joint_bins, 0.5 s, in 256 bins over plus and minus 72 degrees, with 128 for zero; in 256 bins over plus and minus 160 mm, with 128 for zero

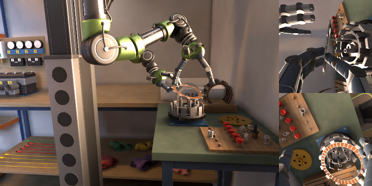R joints -40 -6 116 -38 -91 -130, 403 -52 1043, 0 -11 -99, -94 34 -4, 126, tips 0 -75 146, 12 74 147, -12 74 147. L joints -4 -39 116 30 -52 -54, 345 70 1006, 69 -69 -22, -16 16 -98, 0, tips 0 6 144, 12 -8 146, -12 -8 146. Torso joints 811. Base. Camera 296 -873 1167, -13 97 -20, 99 12 -3

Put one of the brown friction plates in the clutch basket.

128 128 128 128 128 128 255 128 128 128 128 128 128 128 128 128 127 131 118 129 133 126 0 128 128 128 128 128 128 128 128 128 128 128 128 128
